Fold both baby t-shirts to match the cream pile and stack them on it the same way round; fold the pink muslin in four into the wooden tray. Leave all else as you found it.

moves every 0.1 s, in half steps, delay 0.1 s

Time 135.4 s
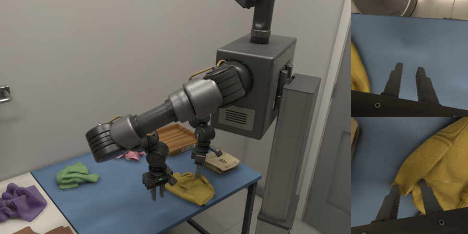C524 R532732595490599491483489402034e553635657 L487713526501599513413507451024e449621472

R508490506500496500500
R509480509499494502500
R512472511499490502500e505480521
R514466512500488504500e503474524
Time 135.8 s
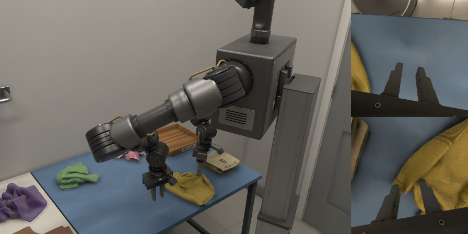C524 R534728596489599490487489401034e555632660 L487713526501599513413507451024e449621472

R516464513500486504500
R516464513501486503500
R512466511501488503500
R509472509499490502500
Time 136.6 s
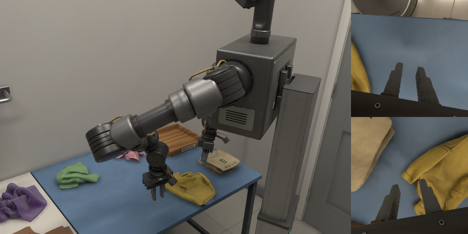C524 R538718600487599489500489401034e557626667 L487713526501599513413507451024e449621472

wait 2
R500500500502494501500 L504500509500508500500
R500502500502490501500 L509500518500516500500
R499504502503486499500 L513502527499524502500
R499504502504484500500 L516502531499526502512
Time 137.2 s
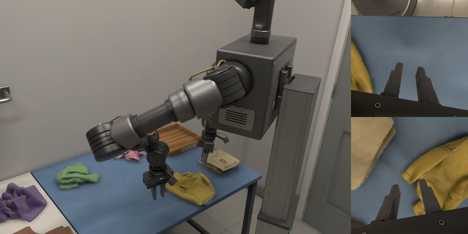C524 R538718600487599489505489401034e556625667 L488713528502599513410507457024e449622476

R497504501504480500500 L518502534500530500500
R497504501504480500500 L516500535500532500500
R496504503504478500500 L517500538500534500500
R499504502504476500500 L520500540500536500500
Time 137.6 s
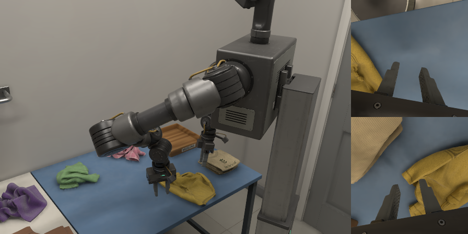C524 R537719600489599490518492402034e554625665 L491713535504599512403507477036e449623485

R498504504504476500500 L521502542500538500500
R496506503504476500500e480494492 L523502543500538500500
R497506501504476500500 L523502543500538500500
R497506501505478498500 L521504542502538501500e509496556
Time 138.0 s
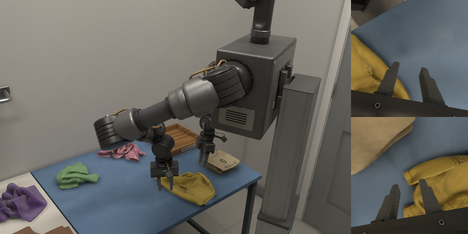C524 R537720601490599492534495406034e551624664 L495714544507599510400507503036e451623496

R497506501505478498500 L521504542502538501500
R497506501504480500500 L523502543503538499500
R500506500503480499500 L523502543503536499500
R500506500503482499500 L522504541504534502500
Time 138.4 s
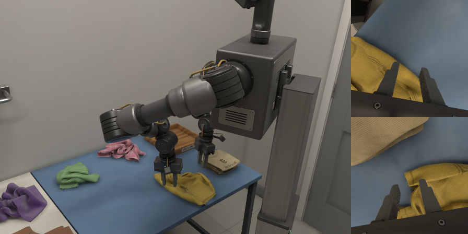C524 R536721601492599494548498412034e548624662 L500715552510599509405507530036e453623506

R497506501503484499500 L523504539504532502500
R498508499503488499500 L524504537504532502500
R498510499503490499500 L522508536504530502500
R501510498503490499500 L524512537503532504500
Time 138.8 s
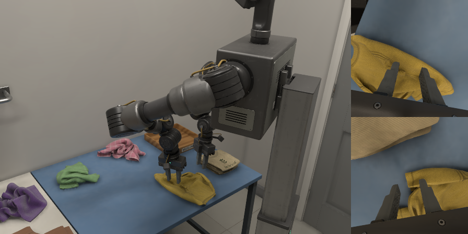C524 R536723601493600495557499418034e547625661 L504715560511599509414505551036e457623515

R498512499502492501500 L525518538503532504500
R498514499500492500500 L527522539504532502500
R498516499501492498500 L525528535504528502500
R501514498501494498500 L520528531504524502500e526506536
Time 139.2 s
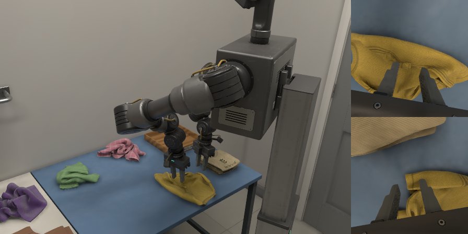C524 R536725601494600495562500421034e547626660 L509720568511599509427502569036e463625523

R501510498 L512518520502516501500e518502525
L504506509502506501500
R500500500
hold
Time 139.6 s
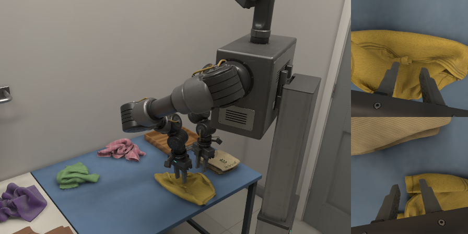C524 R536727601495600495563500422034e547627659 L511723572511599509434501575036e465626526

L499500497
R500502500 L502506501500502500500
R500510500500498500500 L505516507500506500500
R500516500 L508524511500506500500
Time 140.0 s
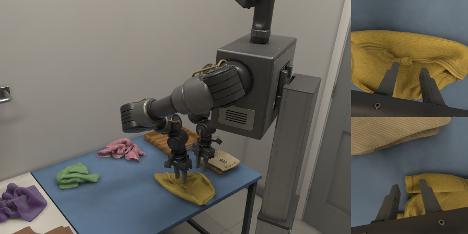C524 R536727600495600495563500422034e547627659 L511723571511599509434501575036e466627527

R500520500 L505528507
R500522500 L502528501
R500522500 L501526498
R500520500 L501524498
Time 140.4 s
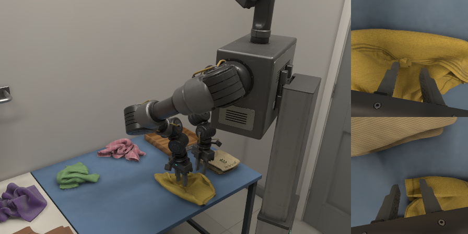C524 R536732601495600495564500423034e548630658 L512729573511599508436501577036e468630527

R500514500e497506494 L500518500
R500510500 L502510501
L502504501
R501500498500500500497 L501502498502500501493
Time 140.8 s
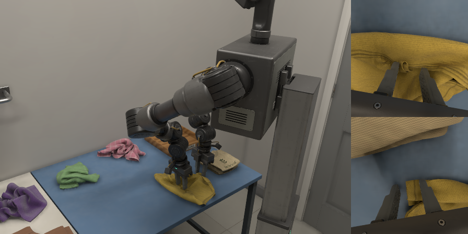C524 R536734601495600495564500423034e548630657 L513732573511599509436501577036e469631527

R502500496
R502500496500500500492 L502500496500500500490
R502500496 L502498496
R502500496500500500493 L504500497500500500494
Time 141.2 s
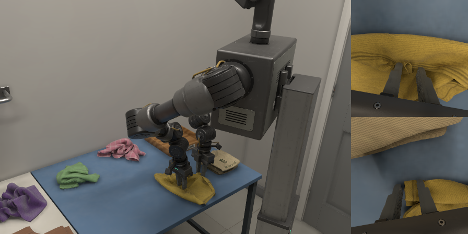C524 R536734600495600495564500423026e548631657 L513732572511599509436500577025e469632526

L504500497
R502500496502500501496 L502500496500500500496
R505500496 L502500496
R505500494500500500492 L503500495500500500492
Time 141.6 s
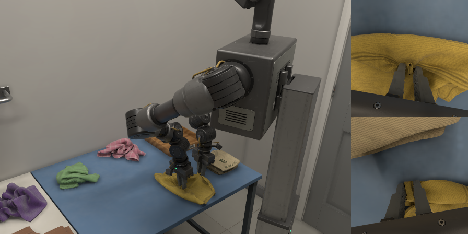C524 R536734599494600496564500423016e548631657 L513732572511599509436500577016e469632526

R505502494 L505500494
R505502496500500500495 L505500496500500500495
L504500497
hold
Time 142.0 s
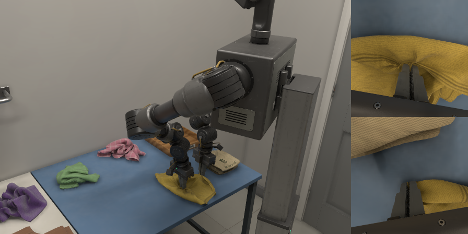C524 R537734599494600496564500423003e548632656 L514732571511599509436500577003e469632526

R501500498 L501500498
hold
hold
hold
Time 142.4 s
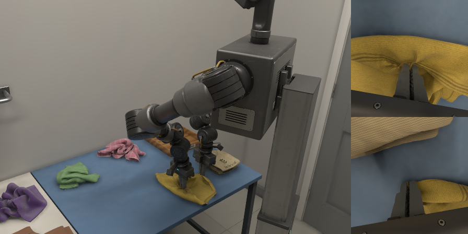C524 R537734598494600496564500423003e548632656 L514732571511599509436500577003e469632526

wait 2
R500496500 L497494496
R502492501 L496488495500498500500
R502486501 L492482494
R503484499500502500500 L493480492498496499500
R503482499 L491478491498496499500
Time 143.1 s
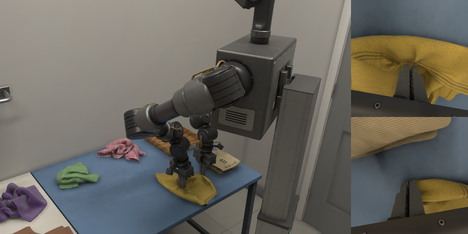C524 R538732598494600496564500423003e548631657 L513729570511599509435500576003e467631524

R502480501498502499500 L493476492498494499500e485480499
R502480501498502499500 L491474491
R504480502 L492474489499496502500
R504482500500502500500 L492478489499496502500
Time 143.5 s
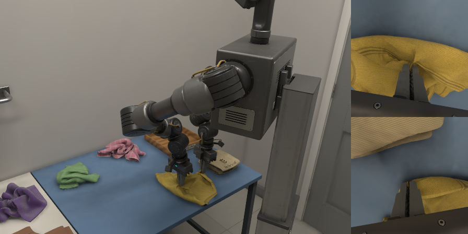C524 R538729599495600495562499422003e547629658 L512725568511599509433501574003e464627524

R503482499 L493480492500494500500
R503486499 L494482495
R502490501501502498500 L494486495498498499500
R500494500
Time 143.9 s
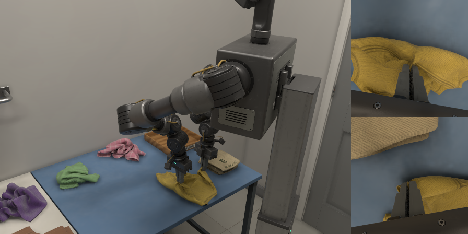C524 R539725598495600495562499421003e547627659 L510721566510599509430501572003e462625522

R500498500500500500500
hold
hold
hold
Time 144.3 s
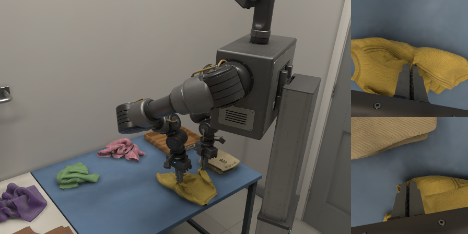C524 R539725599495600495561499421003e547627659 L510720566510599508430501572003e462625522

R501500498500504500500 L492496494500496500500
R501502498500508500500 L483492489500492500500
R501502498501510498500 L475488483497488501500
R501502498501510498500 L474486480497486501500
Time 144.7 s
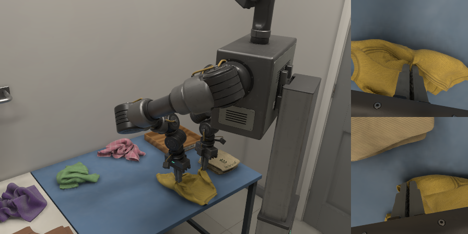C524 R539725598495600496558499418003e547628659 L507719564510599508427502568003e460624520

R501502498501512498500 L469484477497484501500
R501504498500514500500e497502496 L467484476497484501500
R502504496500516500500 L465484475496482500500
R502502496498516499500 L464486474495482502500
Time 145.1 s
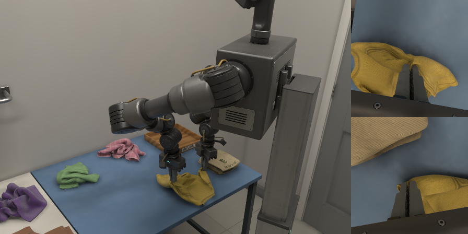C524 R539726598495600496550499413003e547629658 L501716560509599507420503560003e456621515

R501502498499516497500 L462490474496482503500
R500504500501514498500 L462494474496482503500
R499504497501514498500 L460498473497482501500
R497502494501516498500 L460502473497482501500
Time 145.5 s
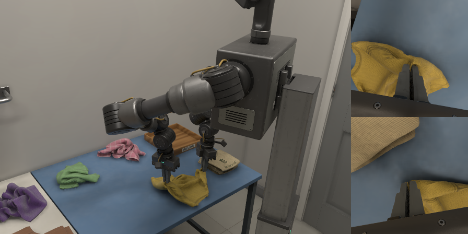C524 R539727598496600497541499409003e547630657 L493714554506600505413503549003e452619508

R489502490501516498500 L458506472496482503500e486490470
R486504488502516496500 L455510470495482504500
R481504485502518496500 L451512468495482504500
R477504484502518496500 L450516465495480504500
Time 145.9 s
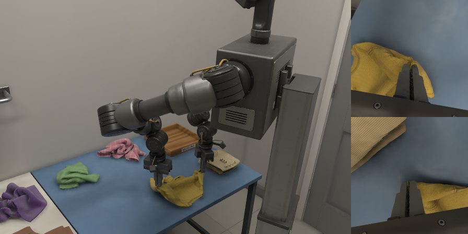C524 R537727595498600498530499405003e544631654 L484716548504600504407502538003e450618502

R474504480502518496500 L449518467495480504500
R473504479502516496500 L451518468496480503500
R473504477501516498500 L453518469496480503500
R473504479503518499500 L455516470498482504500
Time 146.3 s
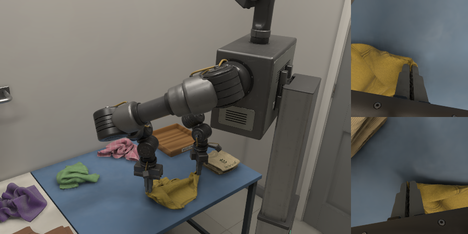C524 R531728591500600499518499402003e540633648 L474720542502600501403501525003e448618495

R474504480503518499500 L457516471498482504500
R476504481501516498500e480502474 L460514473499484502500
R476504481500516500500e482502477 L462514474499484502500
R475504483500518500500e484502478 L462514474499484502500
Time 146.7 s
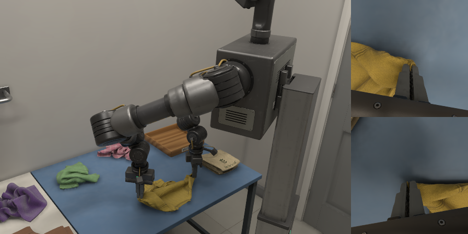C524 R526729587500600500507500400003e536633643 L466723536500600500401500513003e448619488

R474504480500518500500 L465514475500484500500
R473504479500520500500 L464514474500484500500e498496479
R473504479500520500500 L465516475500484500500
R473502479500520500500 L465516475499484502500
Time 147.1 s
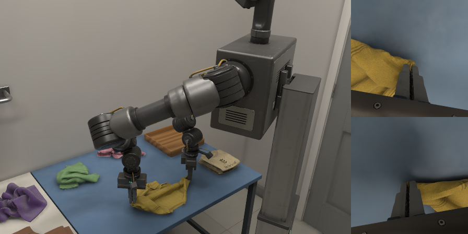C524 R520730583500600500493500400003e533635638 L459726532500600501400500502003e447619484

R472504481500518500500 L467514476499484502500
R474504480500518500500 L470512480500484500500
R475504483500516500500 L474512480500486500500
R480502483500514500500 L476510481500488500500
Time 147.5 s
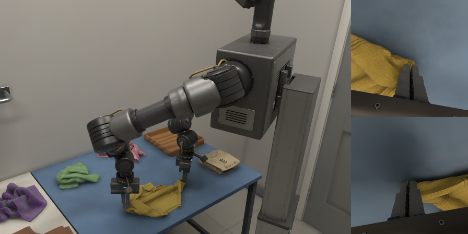C524 R515731579500600499481499402003e532636633 L453729527500600500400500491003e448619480

R483502489500512500500 L481508485499492502500
R487502491502508501500 L485506490499494502500
R493500496502504501500 L491504495500496500500
R498500499
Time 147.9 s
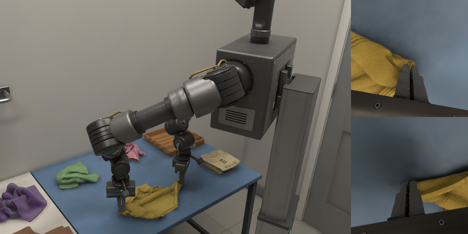C524 R512731577500600500475500403003e530637630 L450730525500600500401500487003e448620478

hold
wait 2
R502500501499502497527 L498500499499500502527
hold
R501500503 L500500500497500501500
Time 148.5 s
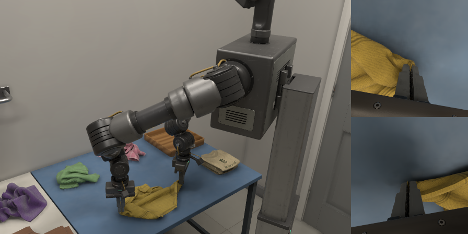C524 R512731577500600500475500403003e530637631 L449730525500600501401500487008e448620478

hold
R501492503500498500500 L499494502
R503486504 L496488500
R504476505500494500500 L494480499
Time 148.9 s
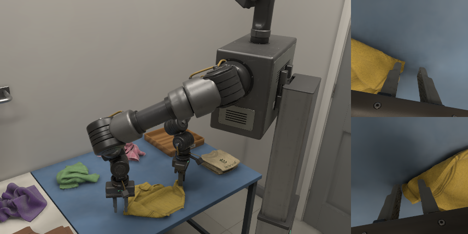C524 R512730578501600500475500403030e530636631 L449729525500600499401500487030e447619479

R503470506500492500500 L493474496
R502468505500492500500 L493470496
R502470505500492500500 L494472499
R495474504500490500500e486480506 L496476507500498500500
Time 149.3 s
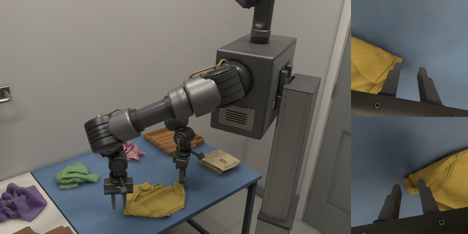C524 R513724579500600500480500402030e529633634 L448724525500600500401500487030e446616477

R488478505501488503500e486478506 L496480512503496499500
R478482504499488506500e487480507 L497482519505492498500
R469482504498486508500 L495482527506486497500
R460482504498484508500 L496482534507482495500e495490509
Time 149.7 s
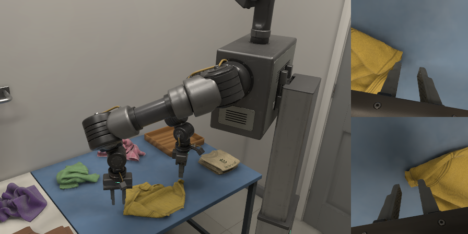C524 R510720580498600499488499401030e527629635 L447720527500600502402501483030e445614477

R455482504497482510500 L496482538510482494500
R451484504498482512500 L496482543511480492500
R448484505497482514500 L498484544511478492500
R448486505498484512500 L498486544511478492500
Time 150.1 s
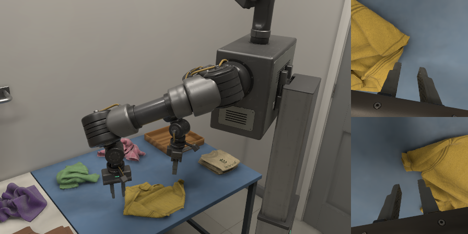C524 R501717580491600497500497400030e525625637 L446717535504600509405507470030e445613478

R450488506498484512500 L497488541511480492500
R455488504498486512500 L496488538509482491500
R460490504499486511500 L498488535508484493500
R467492503500490509500 L499490529505486494500
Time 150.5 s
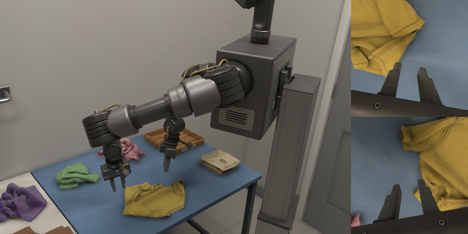C524 R491714581483598494511496401030e524622639 L445714543508598516411515458030e445614480

R475492501501492507500 L500492522505490496500
R487494500500496504500 L499496511502494496500
hold
L500500500
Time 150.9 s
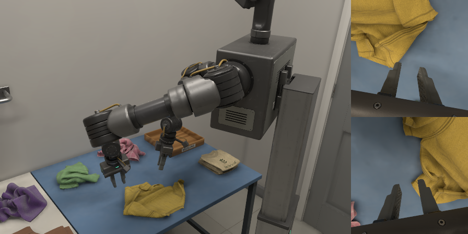C524 R487713582479598494516497401030e524621639 L445713547510598519414518452030e445615481

hold
hold
R502502501502492501500 L508502506500498500500
R501502503502486501500 L516506513497494501506
R503500504504482502500e495488504 L525508517493492501500
